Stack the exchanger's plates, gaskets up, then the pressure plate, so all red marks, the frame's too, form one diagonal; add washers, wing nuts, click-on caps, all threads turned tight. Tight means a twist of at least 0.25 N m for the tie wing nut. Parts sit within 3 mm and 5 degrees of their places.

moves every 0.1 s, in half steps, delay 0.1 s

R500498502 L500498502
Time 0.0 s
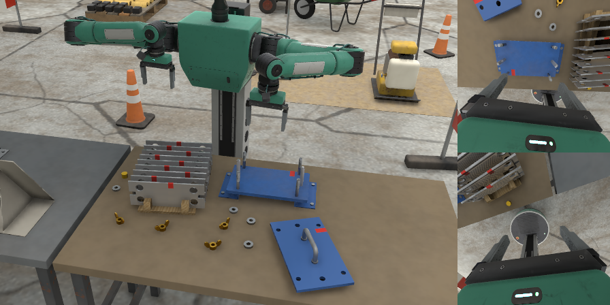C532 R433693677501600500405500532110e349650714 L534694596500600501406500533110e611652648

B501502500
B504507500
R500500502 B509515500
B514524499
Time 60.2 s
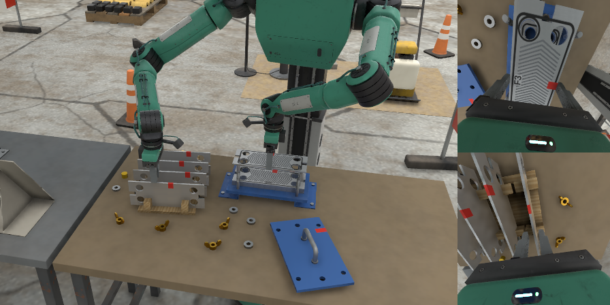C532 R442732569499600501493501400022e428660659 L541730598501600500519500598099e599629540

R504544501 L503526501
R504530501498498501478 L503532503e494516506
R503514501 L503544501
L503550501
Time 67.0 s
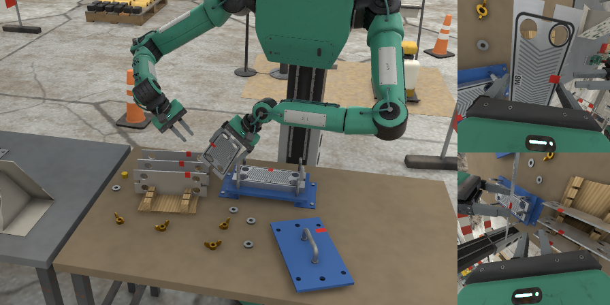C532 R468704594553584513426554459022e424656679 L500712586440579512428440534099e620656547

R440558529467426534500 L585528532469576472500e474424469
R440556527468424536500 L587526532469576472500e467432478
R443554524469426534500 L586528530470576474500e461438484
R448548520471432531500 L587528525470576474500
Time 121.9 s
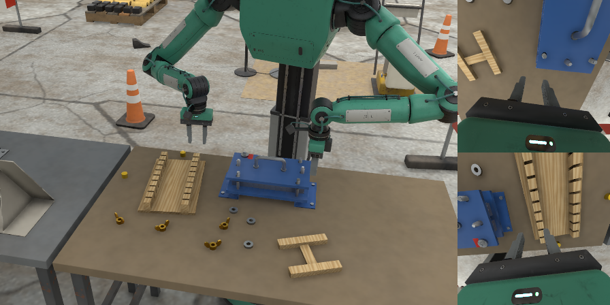C532 R475720614499600501400499509042e429678695 L574719568500600501526499597036e664648558

hold
hold
hold
hold
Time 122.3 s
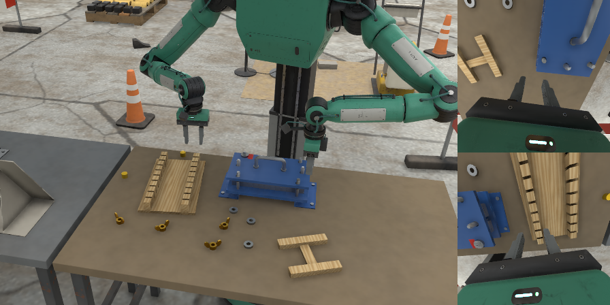C532 R472721615499600500400499509042e429678695 L571718569500600501526499597036e663649557

hold
R509498487500502500500 L487500491
R522498470500506500500 L469504477
R542506443500510500500 L446516454
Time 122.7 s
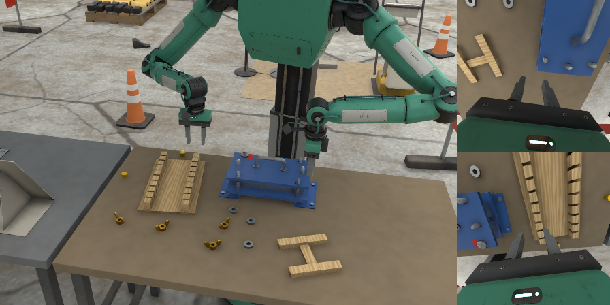C532 R474721613499600501401499510042e429678694 L570718567500600501526499597036e662649557

R560514420500514500500 L429530436
R572522407500516500500 L417540426
R576530403500516500500 L413544421
R574538407498516501500 L413546426
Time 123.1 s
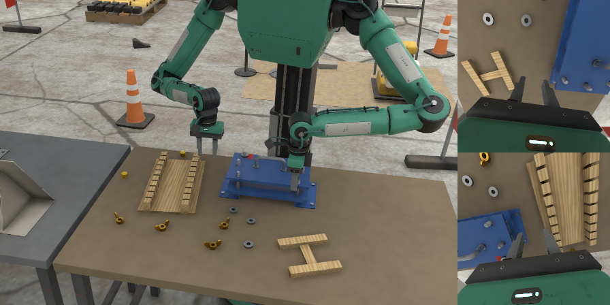C532 R487725596499600501402499520042e441688677 L555726553501600501526499597036e649654552

R572544407498516501504 L411548427498500501510
R567554412497518499500 L413552426
R563566418497518499500 L415558427e399518491
R554582431500516500500 L419564429499500503500
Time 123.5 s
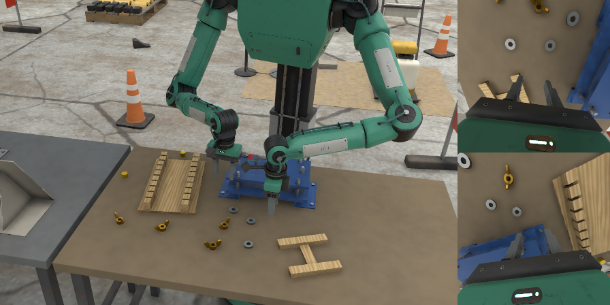C532 R501735576499600501405499532046e457694659 L536737537501600501526499597046e629660549

R543590445500516500500 L424568436
R525578469497512499500 L445568453
R510558489497508499500 L464560470
R500532500 L483538488
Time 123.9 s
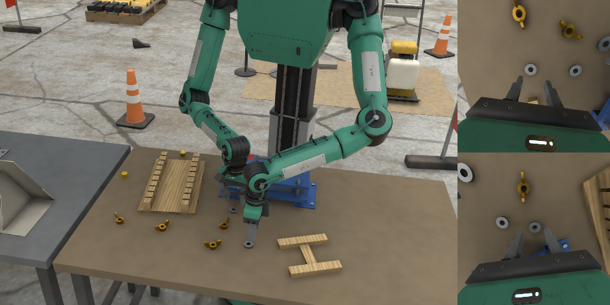C532 R509752566499600502409498541046e471696650 L522751525500600502526498597046e609664550

R499510503498502501500 L495514498
hold
R501498502 L503500501
hold
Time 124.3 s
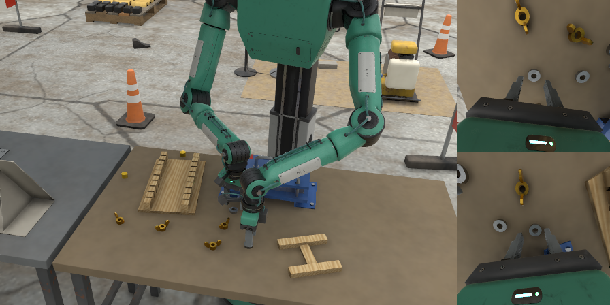C532 R509755566499600501410498543046e472696650 L521754524499600501526499597046e604666551

hold
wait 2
R499498503 L499496503
R497498503
hold
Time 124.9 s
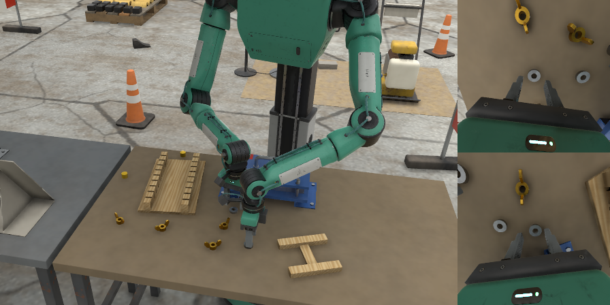C532 R509755566499600501410498543046e472696650 L521755524499600501526499597046e604666551

L499498503
hold
hold
R498502501
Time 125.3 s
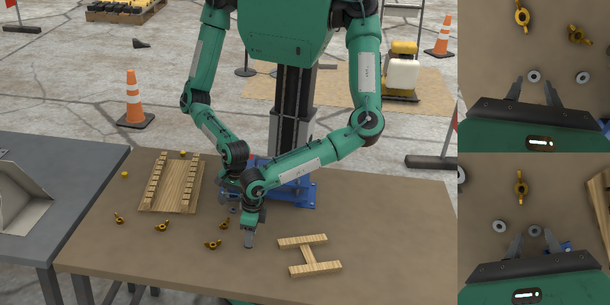C532 R509755566499600501410498543046e472696651 L520754524499600501526499597046e604666551

R498508501
R499522503499500498500
R499534503
R499530503 L497500503
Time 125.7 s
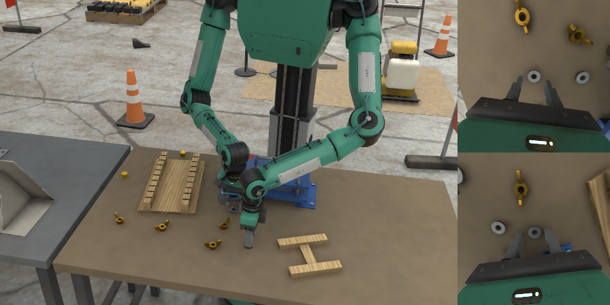C532 R509757566499600501409499542046e472696651 L520754524499600501526499597046e604666551

R499514503500500500460 L495506504
R500504504500500500460 L493522503
R501502502500500500464 L493536503
L495530504
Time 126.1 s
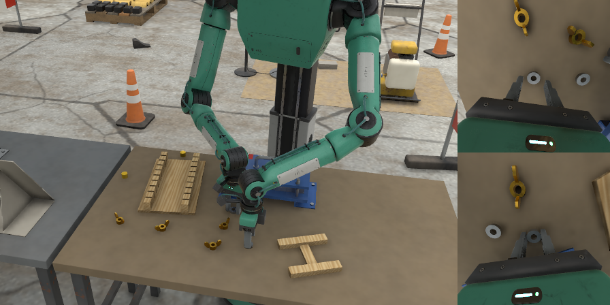C532 R508761566499600501409499542029e473696651 L520757524499600501526499597046e602667552

L499516503499500498460
R502494504 L501504502500500500460
R502484504e489498496 L501504502500500500460
R501456502 L501504502500500500473
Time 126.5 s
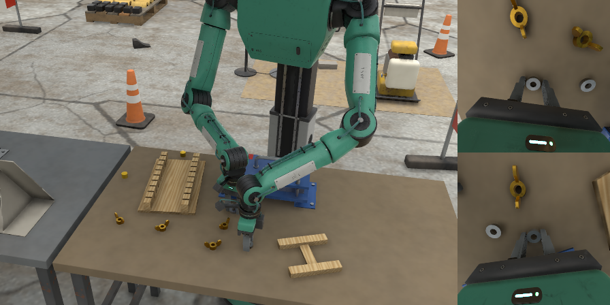C532 R508761566499600501409499542029e473697651 L519761524500600501526499597028e600668554

R500428504500496500500 L501502502
R504408518500480500500 L501496502
R508404536500460500500 L501486502
R511404548500434500500 L503454505
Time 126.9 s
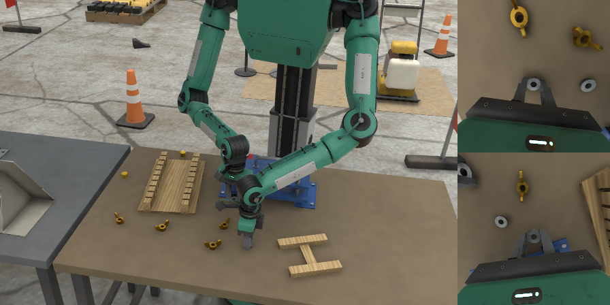C532 R509748567499600501407499537029e468696651 L519761524500600501526499597027e600669554

R513408556500416500500 L511426515500498500500e533472476
R512414560500406500500 L536422541500492500500e565474479
R515426561503406501500 L561434571500482500500e590486489
R513464551503422501500 L577446590502470499500
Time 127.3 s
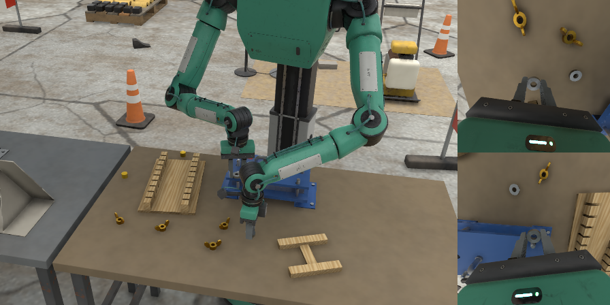C532 R511729578500600499401499483029e456691651 L522749528500600500524500597027e609664550

R510502535501444502500 L581448595502458499500
R504514518500470500500 L581450595502452499500
R501506506500488500500 L579452594500450500500
L578454594502450499500
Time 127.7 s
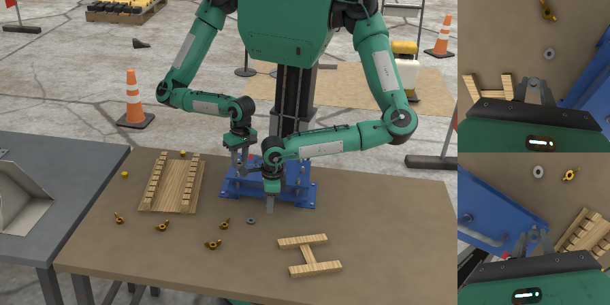C532 R513726585499600500417499444029e450687651 L538738546500600500497500600027e630664552

L579456596502450499500
L579460594502450499500e574496532
L575466591502452499500e570494532
L561478575502462499500
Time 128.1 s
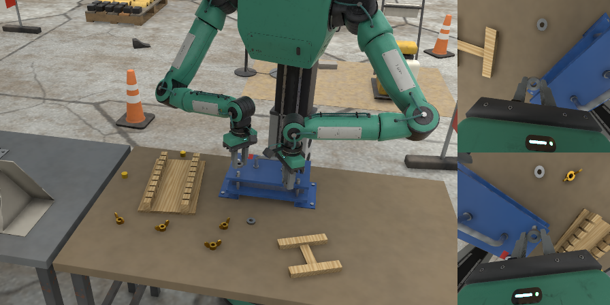C532 R513726585499600500418499443029e449687651 L554728565499600501462499592027e647664559

L542490553499474498500
L522498528499486498500
hold
hold
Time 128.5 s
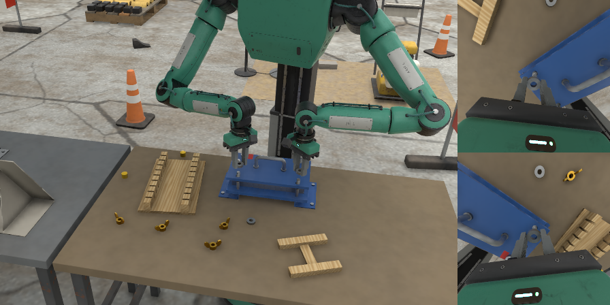C532 R513726585499600500418499443029e450687651 L564726576500600500444500583027e656664564

hold
hold
hold
R499508503 L499508503
R497518503 L497518503
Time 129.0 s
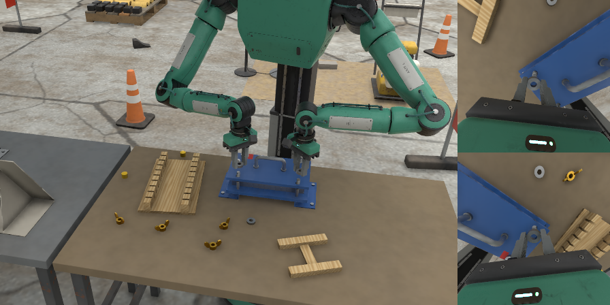C532 R513726585499600500418499443029e450687651 L564726576500600501444499583027e656664564

R497528503 L496528502
R496532502 L496530502
R498526501 L497526503
R499516503 L499516503
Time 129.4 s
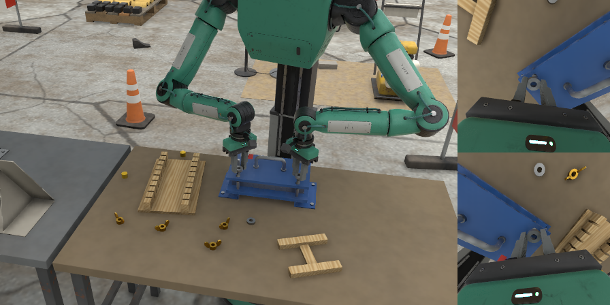C532 R512732585499600500418499443029e450688652 L563731576500600501444499583027e656666565

L501506502
R501502502
hold
hold
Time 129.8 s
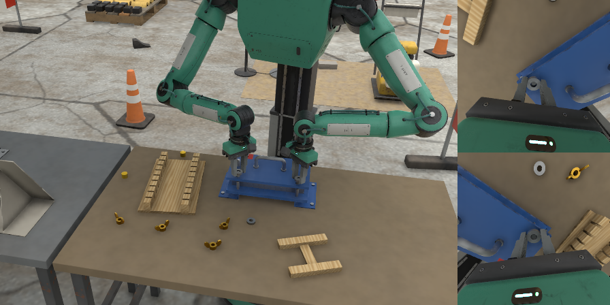C532 R512734585499600500418499443029e450688653 L563734576500600501444499583027e655667566

R499506503
R499514503
R499514503
R501510502500500500513
R501506502
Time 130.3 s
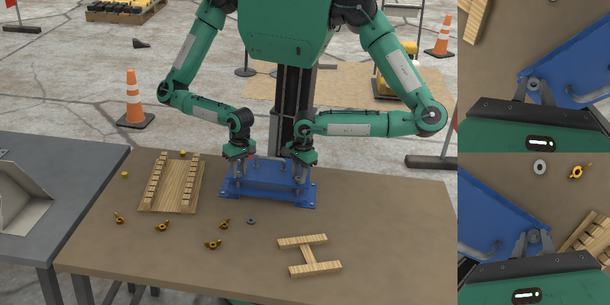C532 R512736585499600500418499443029e450688653 L563733576500600501444499583027e655667566

hold
hold
hold
R499494503
R498486501
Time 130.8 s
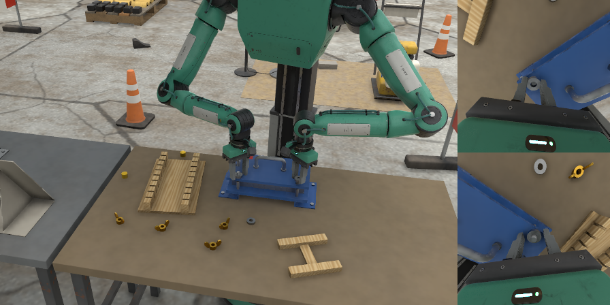C532 R512737585499600500418499443042e450689653 L563733576500600501444499583027e655667566

R502462495
R508446483
R520466447
R531504409500500500504
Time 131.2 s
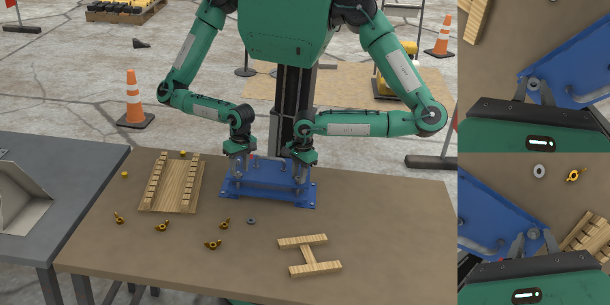C532 R513731583499600500418499443042e451688651 L563733576500600501444499583027e655667566

R537540395
R536562397
R531578411
R526586427
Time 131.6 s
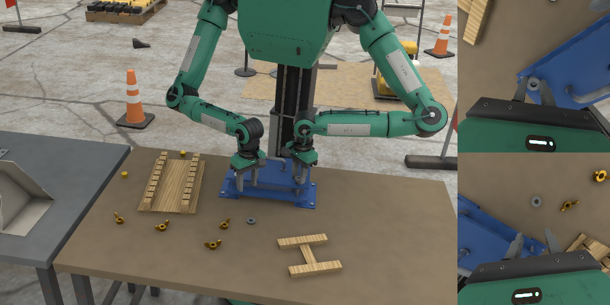C532 R520737563499600501418500443046e463686636 L563734576500600501444499583027e655667566

R515578451
R508562474
R501536493
R501512502
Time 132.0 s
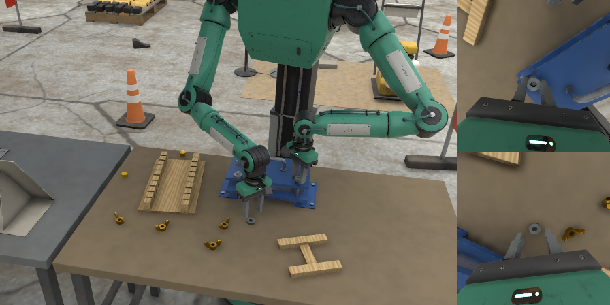C532 R524753551499600501418500443046e474685628 L563733576500600501444499583027e655667566

hold
R499500503
hold
hold
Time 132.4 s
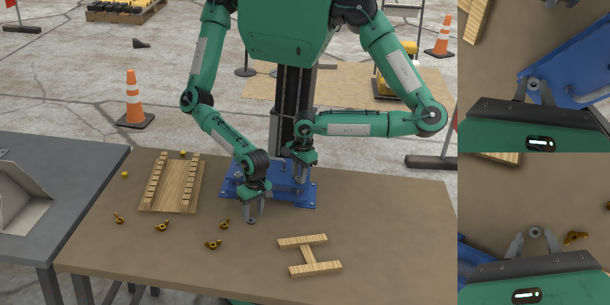C532 R524755551499600500418499443046e474686628 L563733576500600501444499583027e655667566

R497500503 L499506503
R494506505e494496496 L499514503500498500500
R494522505 L499514503
R494534505 L498510501500500500515
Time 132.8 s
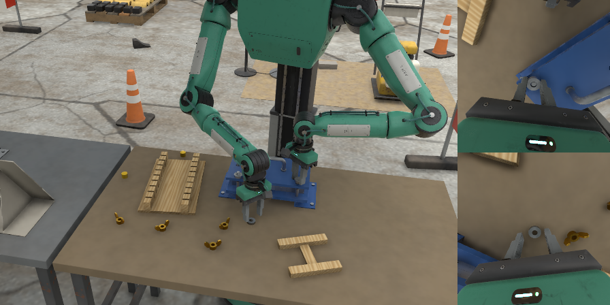C532 R524756551499600500418499443046e474685628 L563735576500600501443499582027e655667566

R498530505 L499506503
R497514503500500500460
R499504503500500500460 L499494503
R499502503500500500460 L501486502
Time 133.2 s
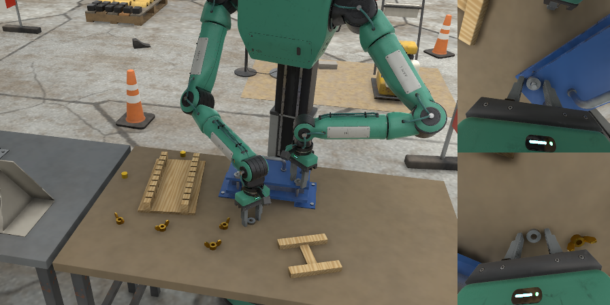C532 R523761552499600501418500443042e475686629 L563737576500600501443499582042e655668566

R499502503500500500490 L509466496
R499500503500500500490 L523444487
R499494503500500500490 L551436468
R499480503 L579436451
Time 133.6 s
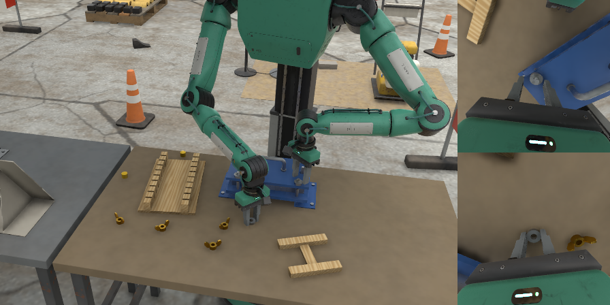C532 R523761552499600501418500443028e475686629 L566730575500600501443499582042e658664565

R502448504 L595444443
R507416510 L591454445
R524402533 L571474458
R543406560 L545492473
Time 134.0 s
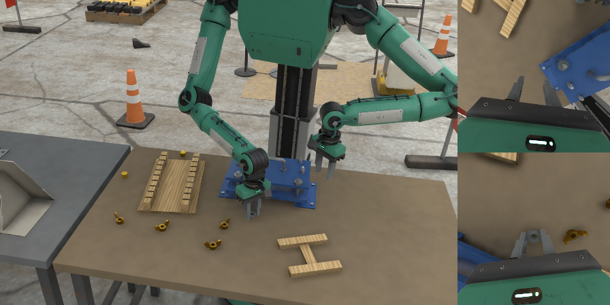C532 R524752552499600501418499443028e472685629 L584719563499600501443499582042e675647567

R558418577500500500500 L521500488
R567424584
R572430588
R572436590e525514511
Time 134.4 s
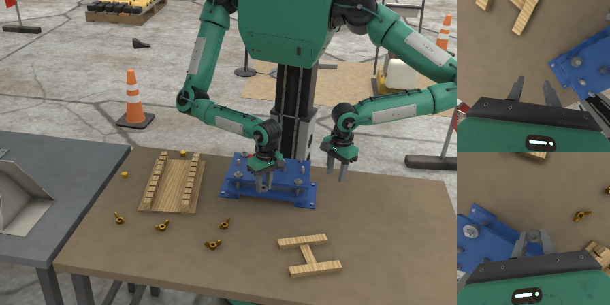C532 R535734566499600500418499443028e471688633 L590718559499600501443499582042e680641569

R576442593
R577448595e530508499 L499498503
R578456596e514488474
R580466597e505468449
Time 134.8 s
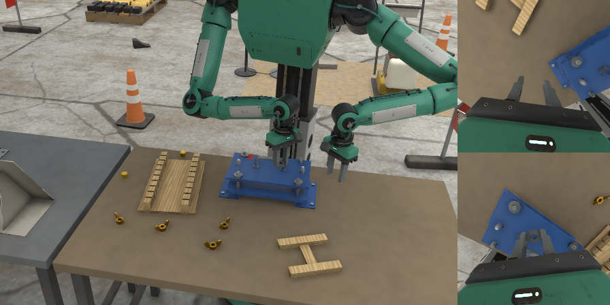C532 R550721584499600500418499443028e476691635 L590718559500600501443499582042e680642569

R579486600e507460439
R575510595e516460440
R554536570e513472457
R530550541e509492487
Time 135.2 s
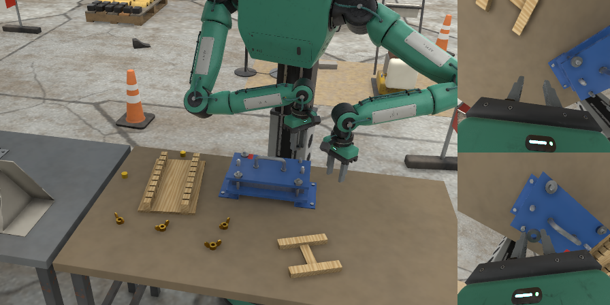C532 R566718604498600499418498443028e478684624 L590718559500600501443499582042e680642569

R511538519
R502516508
R499504503
hold
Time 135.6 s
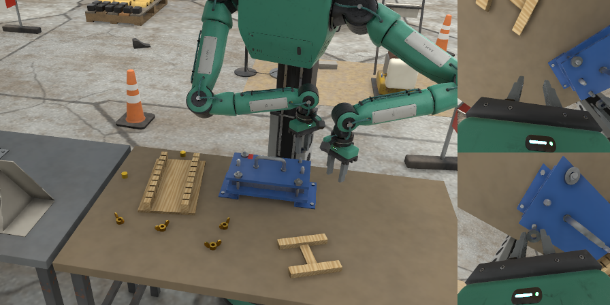C532 R570725609499600500418499443028e480683623 L590718559500600501443499582042e680642569

hold
hold
R499508503 L482498499500498500500
R499518503 L459500497500496500500e468524479
